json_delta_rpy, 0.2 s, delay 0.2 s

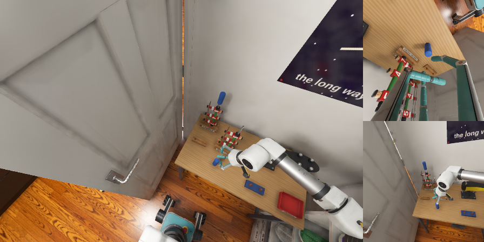R 532 -100 161, 22 22 -95, -29 95 15, 63, tips 0 53 154, 27 16 199, -27 15 199. Base. Camera 211 19 986, 46 21 -86, 40 -91 -1

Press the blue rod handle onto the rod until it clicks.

{"arm": {"position": {"x": -3.8, "y": 3.5, "z": -12.8}, "rotation": {"roll": -1.2, "pitch": -0.7, "yaw": 0.0}}}
